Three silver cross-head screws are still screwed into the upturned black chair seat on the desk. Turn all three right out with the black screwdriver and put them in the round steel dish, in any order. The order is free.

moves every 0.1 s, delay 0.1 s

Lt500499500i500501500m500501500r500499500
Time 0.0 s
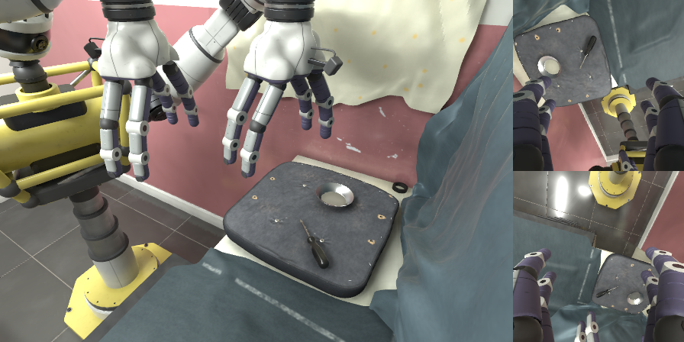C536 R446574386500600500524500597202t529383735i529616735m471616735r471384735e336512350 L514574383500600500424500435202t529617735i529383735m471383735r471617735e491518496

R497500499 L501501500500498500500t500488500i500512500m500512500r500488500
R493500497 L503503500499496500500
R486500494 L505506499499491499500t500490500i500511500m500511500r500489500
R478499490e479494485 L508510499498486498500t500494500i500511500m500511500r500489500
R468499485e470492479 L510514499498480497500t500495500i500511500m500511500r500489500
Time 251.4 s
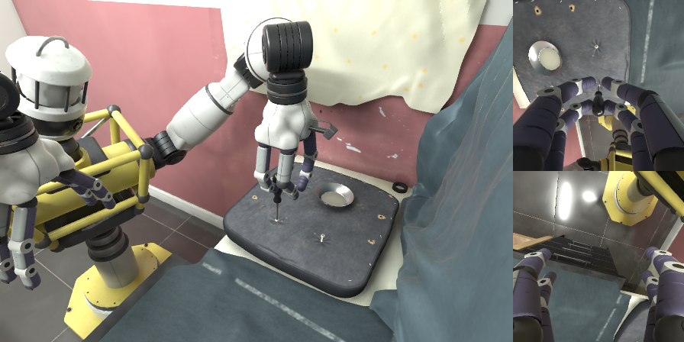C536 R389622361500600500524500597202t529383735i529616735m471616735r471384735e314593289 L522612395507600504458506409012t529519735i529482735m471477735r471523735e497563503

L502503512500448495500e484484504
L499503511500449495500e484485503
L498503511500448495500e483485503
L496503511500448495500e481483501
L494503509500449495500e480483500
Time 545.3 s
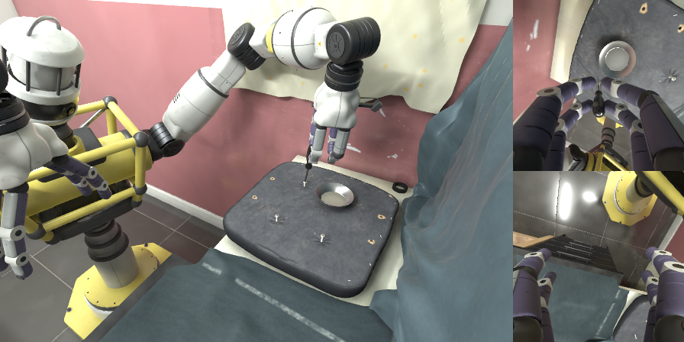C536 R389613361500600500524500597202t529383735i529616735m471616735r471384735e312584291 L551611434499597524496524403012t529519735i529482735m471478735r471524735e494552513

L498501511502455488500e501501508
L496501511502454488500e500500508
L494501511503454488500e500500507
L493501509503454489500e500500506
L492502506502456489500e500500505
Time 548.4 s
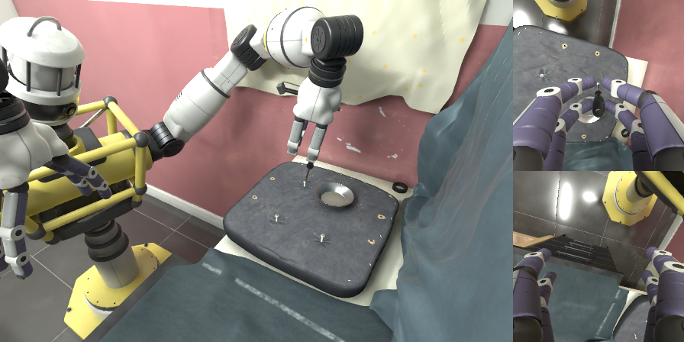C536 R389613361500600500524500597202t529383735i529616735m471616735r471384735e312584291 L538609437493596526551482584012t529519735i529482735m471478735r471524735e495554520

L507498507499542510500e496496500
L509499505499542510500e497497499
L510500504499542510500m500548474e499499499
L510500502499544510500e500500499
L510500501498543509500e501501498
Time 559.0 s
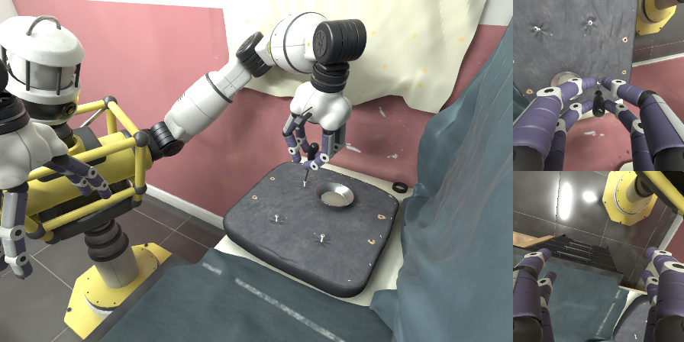C536 R389613361500600500524500597202t529383735i529616735m471616735r471384735e311584291 L540611428495597522416484551012t529519735i529482735m471478735r471524735e500559515

L513505497501447487500e489488495
L514504500501446486500e487487497
L513503503501449486500e488487499
L512502506501450487500e489488501
L511502508501451487500e494494504
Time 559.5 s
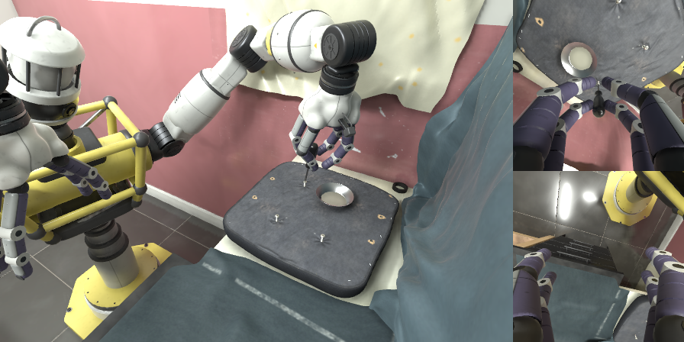C536 R389613361500600500524500597202t529383735i529616735m471616735r471384735e312584291 L546612427497597522406504467012t529519735i529482735m471478735r471524735e495553511

L510501509501452486500e499499506
L508501510502452486500e501501508
L505501511501454487500e501500508
L504501512501453487500e501501509
L502501512502453488500e502502508
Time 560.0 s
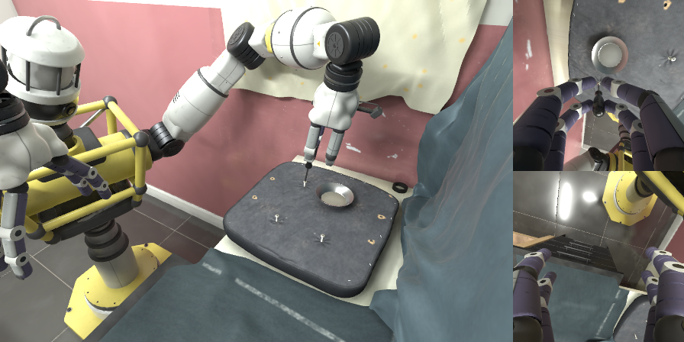C536 R389613361500600500524500597202t529383735i529616735m471616735r471384735e311584291 L551611432499597524470522407012t529519735i529482735m471478735r471524735e493551512

L500501512502453488500e502502508
L498501511502455488500e500500508
L496501511503455488500e500500508
L494501510503454488500e500500507
L493501508502454488500e500501507
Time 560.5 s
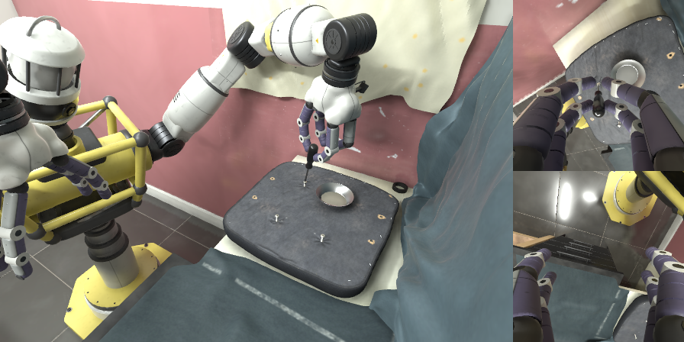C536 R389613361500600500524500597202t529383735i529616735m471616735r471384735e311584291 L550609438499596526563521425012t529519735i529482735m471478735r471524735e493552517

L492502507502455489500e500500506
L491502505503456490500e499500504
L490502503503455489500e499500502
L490503501503455489500e499500502
L489503500503455489500e499499501
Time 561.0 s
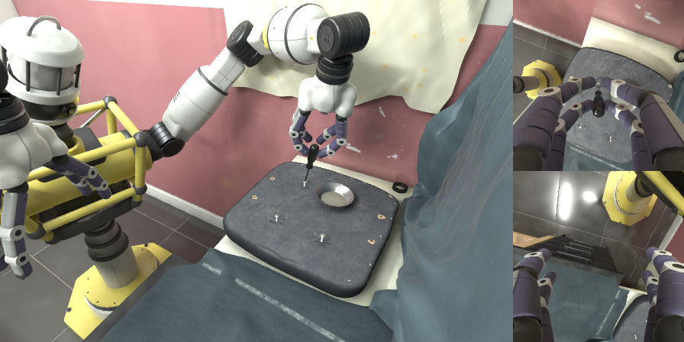C536 R389613361500600500524500597202t529383735i529616735m471616735r471384735e312584291 L545608441497596527599506490012t529519735i529482735m471478735r471524735e492551519

L490503499502456490500e500499500
L491504496502456490500e500500499
L492505494502456490500e500500497
L492505493502455490500e501500496
L494505492502456490500e501500495
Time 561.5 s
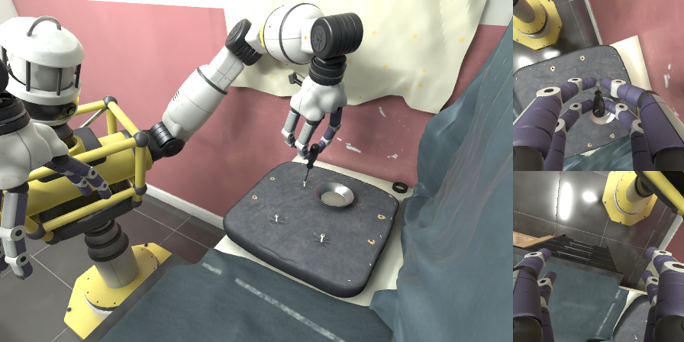C536 R389613361500600500524500597202t529383735i529616735m471616735r471384735e312584291 L539608439495596526573485567012t529519735i529482735m471478735r471524735e491550520

L496505491502456490500e501500494
L498505492502461492500e508507496
L499505493501468493500e516515500
L501504496500479496500e515515501
hold
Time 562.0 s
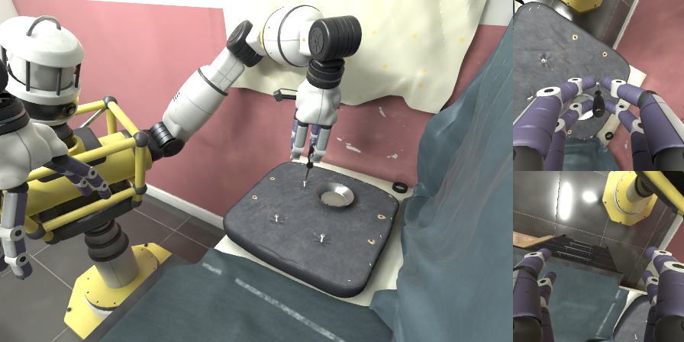C536 R389613361500600500524500597202t529383735i529616735m471616735r471384735e311584291 L537609434494597525505476597012t529519735i529482735m471478735r471524735e493552518

L501503501500498501500
L500503501
hold
hold
hold
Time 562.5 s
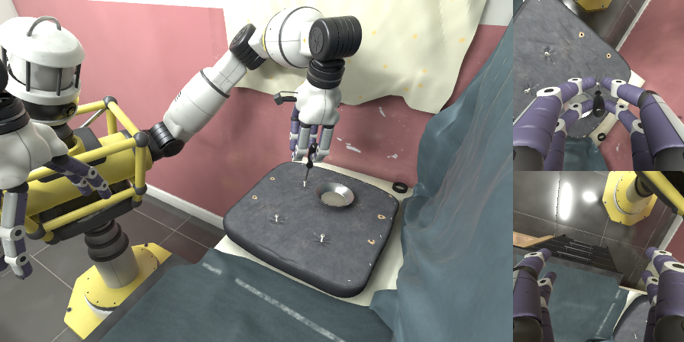C536 R389613361500600500524500597202t529383735i529616735m471616735r471384735e312584291 L537610434493597524497476597012t529519735i529482735m471478735r471524735e495554518

hold
L501501502500510503500
L501498505499523506500e505505502
L503498508499533509500e501501503
L503497509499539510500e496496502
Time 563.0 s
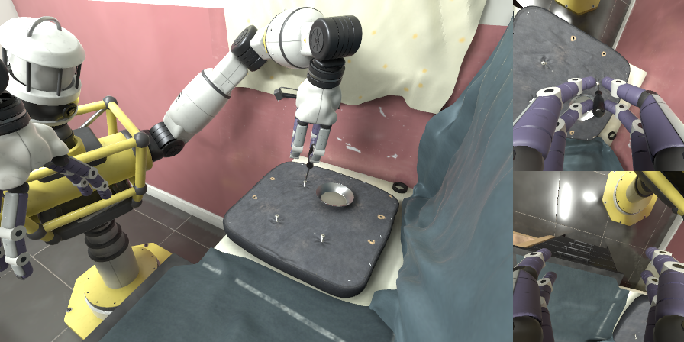C536 R390613361500600500524500597202t529383735i529616735m471616735r471384735e312584291 L538609436493597525529478593012t529519735i529482735m471478735r471524735e496555519

L505497509499542511500e495494501
L506498508499542511500e496496501
L507499507499542510500e496496500
L509499505499542509500e497497500
L510499503499542510500e499499499
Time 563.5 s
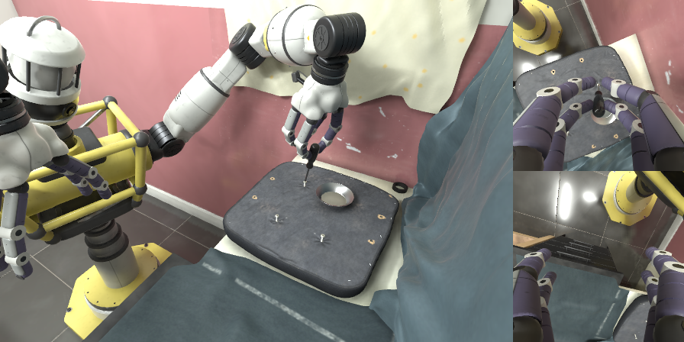C536 R389613361500600500524500597202t529383735i529616735m471616735r471384735e312584291 L541608440494596527586491550012t529519735i529482735m471478735r471524735e495553520

L510500503499544510500e500500498
L511501501498544510500e501501498
L511501499498543510500e502502497
L510501497499544510500e504503496
L510502495499545510500e505505496
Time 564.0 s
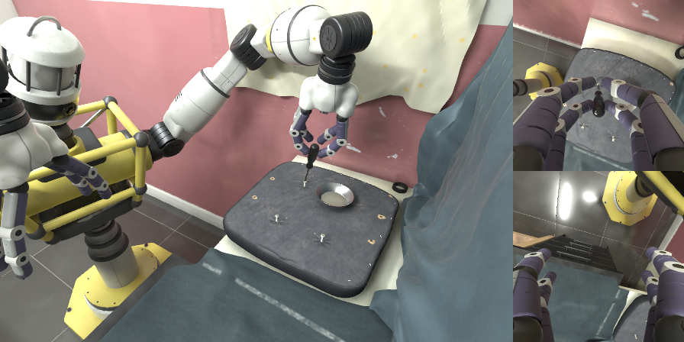C536 R389613361500600500524500597202t529383735i529616735m471616735r471384735e312584291 L547608440497596527594512469012t529519735i529482735m471478735r471524735e495554519

L509502493498545510500e505505496
L508502492498545510500e505506496
L506502491498545510500e505506496
L504503490498546511500e506506496
L502503490498546511500e506506496
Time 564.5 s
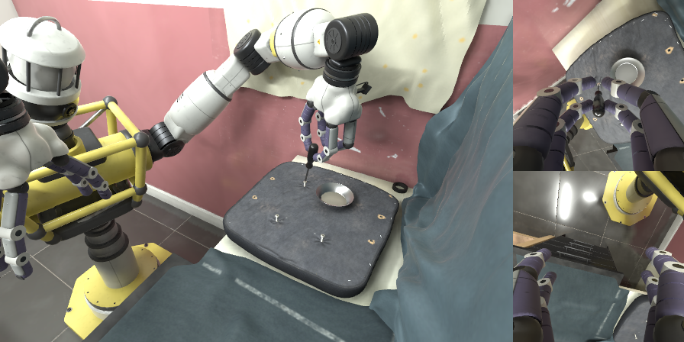C536 R389613361500600500524500597202t529383735i529616735m471616735r471384735e312584291 L551609436499597525525525406012t529519735i529482735m471478735r471524735e499558516

L500503489498547511500e506506496
L498503489498547511500e505506496
L497503489498547512500e504505496
L495502490498547512500e504504497
L493502492498546511500e502502499
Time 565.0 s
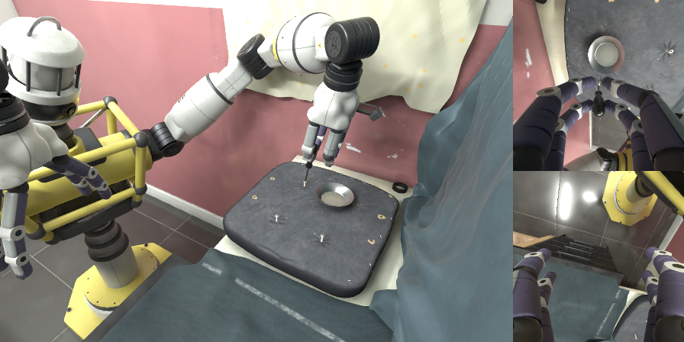C536 R390613361500600500524500597202t529383735i529616735m471616735r471384735e312584291 L550611429499597522437517424012t529519735i529482735m471478735r471524735e502561513

L490502493498548512500e501502500
L490501494498547512500e501501500
L489500497498546512500e500499501
L488499499498547512500e498498502
L489500501498546511500e497497503
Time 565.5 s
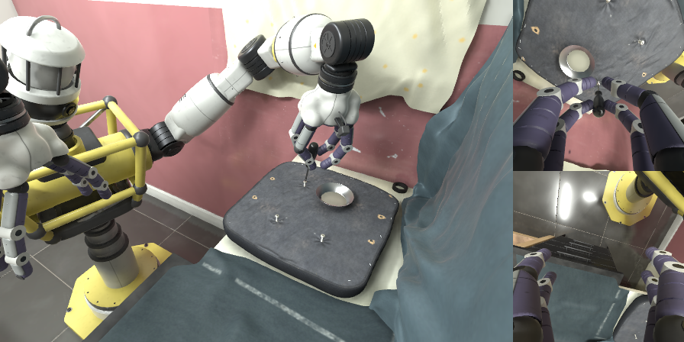C536 R389613361500600500524500597202t529383735i529616735m471616735r471384735e312583291 L544611427497598521400498494012t529519735i529482735m471478735r471524735e503561513

L489500503498547512500e497496503
L490498504499543511500e496495503
L493499505499536509500e496495503
L495500504499524507500e498497503
L499503501500502501500e501501501
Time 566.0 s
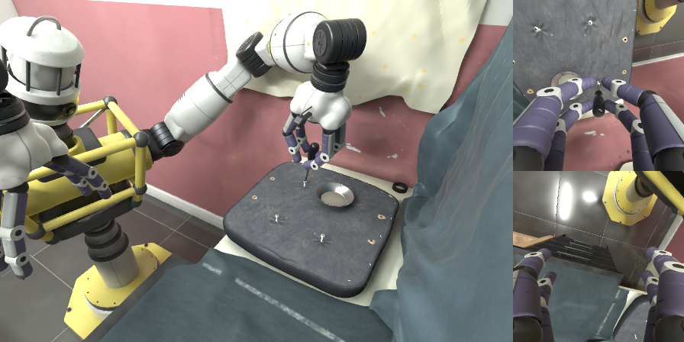C536 R389613361500600500524500597202t529383735i529616735m471616735r471384735e312584291 L539611429494597522430480569012t529519735i529482735m471478735r471524735e501559516

L504505498501479495500e503504499
L509506496502461491500e499499496
L512506496502451488500e493491494
L513505497501447487500e489488496
L514504500501447486500e488488497
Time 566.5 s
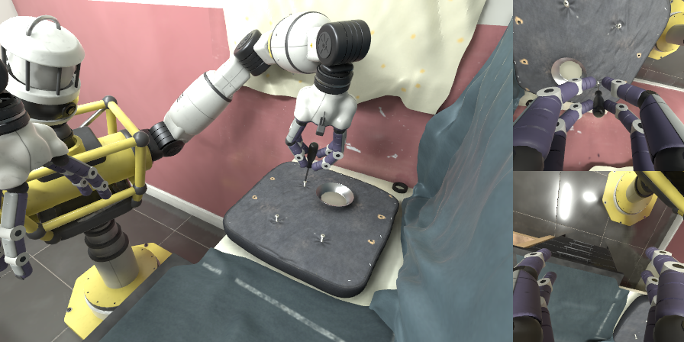C536 R389613361500600500524500597202t529383735i529616735m471616735r471384735e311583291 L543611427496597522402492517012t529519735i529482735m471478735r471524735e499558514

L513504503501448487500e488488499
L512503505501451487500e489489501
L511502507501452486500e493493504
L510502509501452486500e498498507
L509502511501452487500e501501509
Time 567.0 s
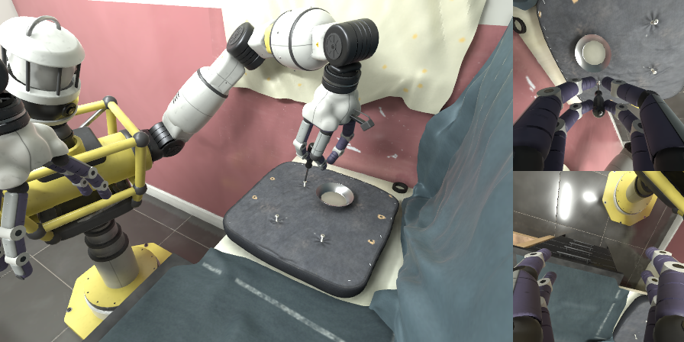C536 R389613361500600500524500597202t529383735i529616735m471616735r471384735e312584291 L549611429498597523430515430012t529519735i529482735m471478735r471524735e493552510

L506501511501454488500e502502510
L504501511501454487500e501501510
L502501512502454487500e501501509
L500501512502454488500e501501509
L498501512502454488500e501501509
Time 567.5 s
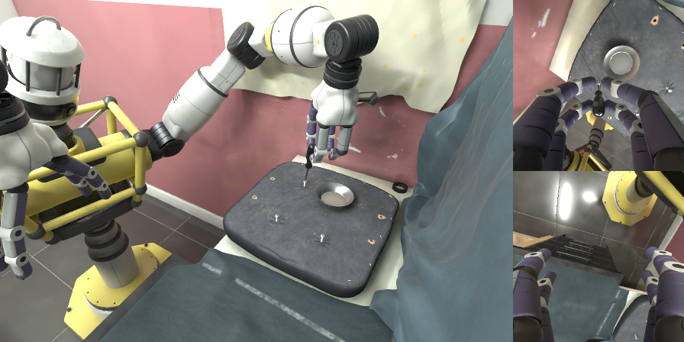C536 R389613361500600500524500597202t529383735i529616735m471616735r471384735e311584291 L551610435499597525522524405012t529519735i529482735m471478735r471524735e494552515

L496501511502455488500e500500508
L495501510502456489500e500500507
L493502508503455489500m500548475e500501506
L492502507503456489500e500500505
L491502505503456489500e499500504
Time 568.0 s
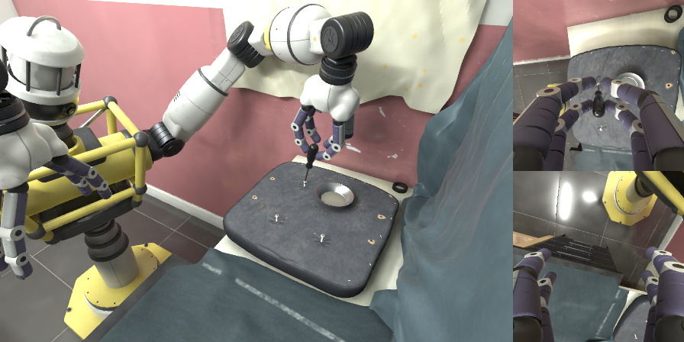C536 R389613361500600500524500597202t529383735i529616735m471616735r471384735e312584291 L548608440498596526584516448012t529519735i529482735m471478735r471524735e493552518

L490503504503456489500e499500504
L490503502502456489500e499499503
L490504500502455490500e499499501
L490504499503455490500e500500499
L491504497503455490500e501500498
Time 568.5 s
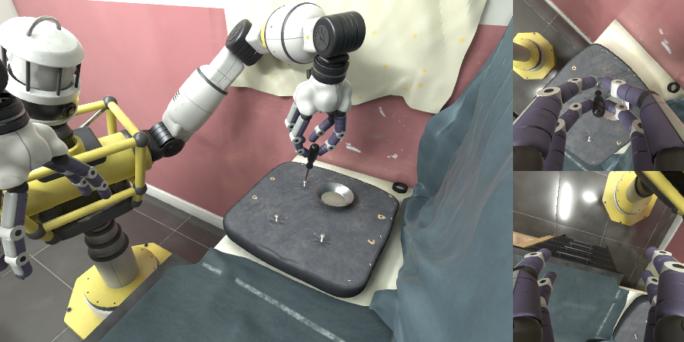C536 R389613361500600500524500597202t529383735i529616735m471616735r471384735e312584291 L541608440496596527593494536012t529519735i529482735m471478735r471524735e492550520

L492505495503455490500e500500497
L493505494502455490500e500500497
L494506492502455490500e501501496
L495506491502455490500e501501495
L497506491502459491500e506505496
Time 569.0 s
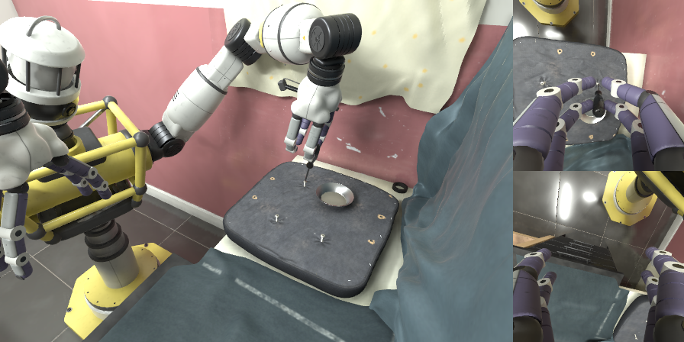C536 R389613361500600500524500597202t529383735i529616735m471616735r471384735e312584291 L538609437494597525541479589012t529519735i529482735m471478735r471524735e491550519

L499506493502466493500e514513499
L500505496501477496500e516515501
L500505498500488498500e510510501
Le505505501
L501504501
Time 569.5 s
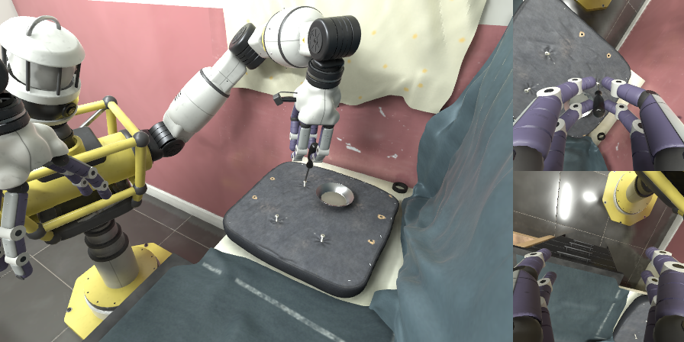C536 R389613361500600500524500597202t529383735i529616735m471616735r471384735e312584291 L537609434494597524496476597012t529519735i529482735m471478735r471524735e495553519

hold
hold
hold
hold
hold
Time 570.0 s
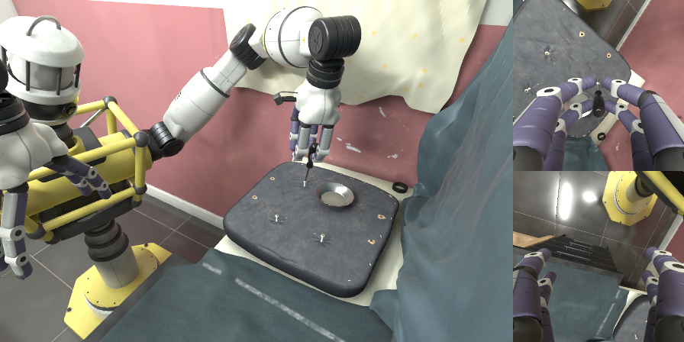C536 R389613361500600500524500597202t529383735i529616735m471616735r471384735e312584291 L537609434494597524497476597012t529519735i529482735m471478735r471524735e495553519

hold
L500501503500511504500
L501498506499523507500e505506503
L503498508499533509500e500501503
L503498509499538510500e496496503
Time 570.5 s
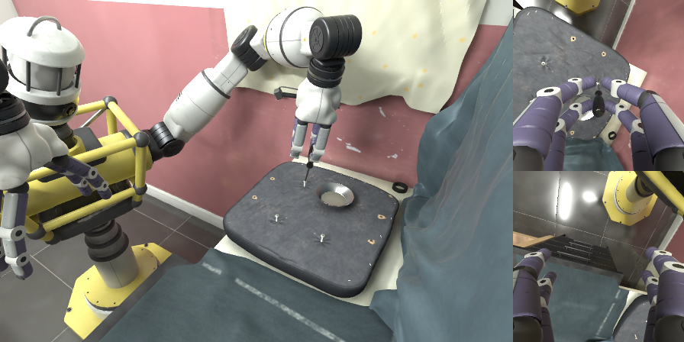C536 R390613361500600500524500597202t529383735i529616735m471616735r471384735e312584291 L538609436493597525528478593012t529519735i529482735m471478735r471524735e496555520

L504498509499542510500e495495502
L506498508499542510500e496496501
L508498507499542510500e497497500
L509499506499542510500m500548474e497497499
L510499504499543510500e498498499
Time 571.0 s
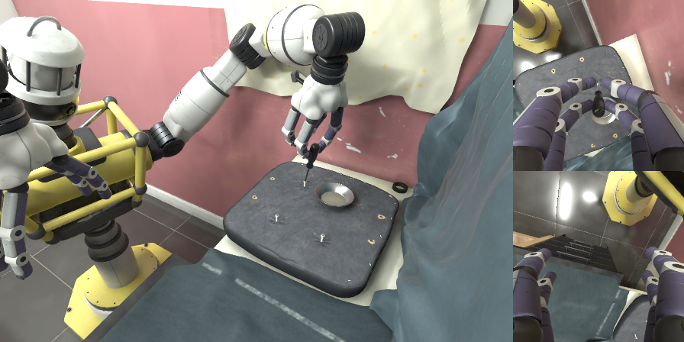C536 R389613361500600500524500597202t529383735i529616735m471616735r471384735e312584291 L541608440494596527586491551012t529519735i529482735m471478735r471524735e495553521

L510500502499544510500e500500498
L510500501499543510500e501501498
L511501499499544510500e502502498
L510501497498544510500e503503497
L510502495498544510500e504505497
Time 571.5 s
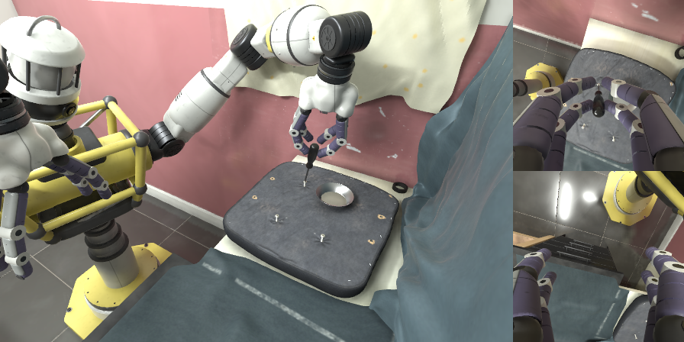C536 R389613361500600500524500597202t529383735i529616735m471616735r471384735e312583291 L546608440497596527595512470012t529519735i529482735m471478735r471524735e496554519

L509502493498545510500e505506496
L508502492499546510500e506506495
L506502492499545510500e506506495
L505503490498546511500e506506496
L503504489498546511500e506506496
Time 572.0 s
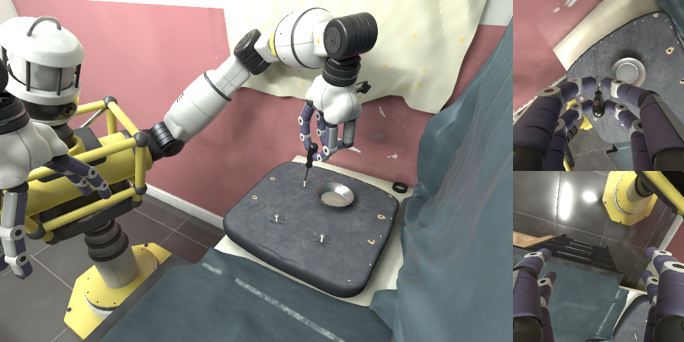C536 R389613361500600500524500597202t529383735i529616735m471616735r471384735e312584291 L551609436499597525525525406012t529519735i529482735m471478735r471524735e500558516

L500504489498547511500e505506496
L498503489498548511500e505506497
L496503489498546511500e504505497
L494502490498547512500e503504497
L493502491498547511500e503503498
